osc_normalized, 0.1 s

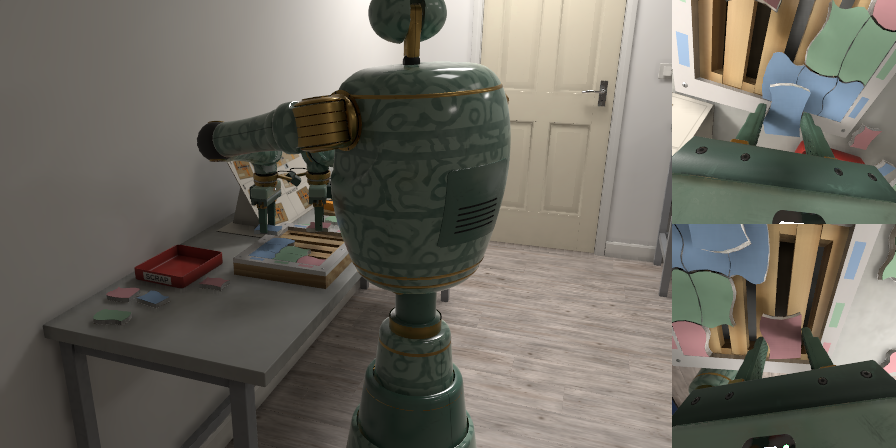R 422 -25 98, 0 -1 -100, 76 -64 1, 49. L 498 103 100, 0 1 -100, -59 81 1, 49. Base. Camera -994 990 708, 75 -57 -33, -61 -79 -1

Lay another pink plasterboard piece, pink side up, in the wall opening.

[0.000, 0.000, 0.000, 0.000, 0.000, 0.000, 0.30, 0.000, 0.000, 0.000, 0.000, 0.000, 0.000, 0.30, 0.007, -0.004, -0.059]
